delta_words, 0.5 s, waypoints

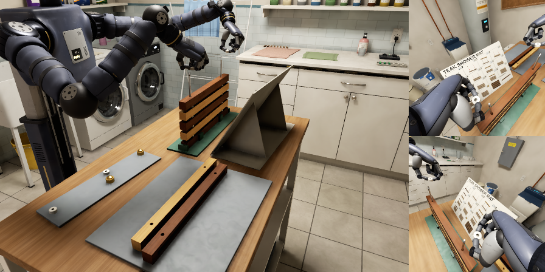R -40 251 973, -3 92 39, 100 0 7, 6, tips 18 32 106, 19 61 108, 6 45 62, -11 43 56, -22 42 51. L 96 251 1254, -28 92 -27, -69 0 72, 6, tips 18 -31 107, 18 -60 108, 7 -45 62, -10 -42 55, -22 -42 51. Base. Camera 550, -1 46 89, 100 1 0

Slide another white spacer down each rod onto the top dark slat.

R left 15 down 14 away 25 close 6t500506497i501491495m500500500r500500500l501500501 L left 28 down 13 near 10 close 6t499493497i502509496m500501501r500499500l500500501 B500500500
